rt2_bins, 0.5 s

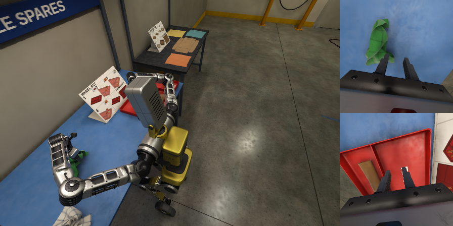R 398 -316 133, 0 0 -100, 100 1 0, 31. L 457 281 131, 1 -3 -100, -100 0 -1, 39. Base. Camera -219 475 1005, 25 -63 -74, -93 -37 0

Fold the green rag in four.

0 135 202 128 128 128 128 184 143 147 124 115 125 128 164 128 128 128
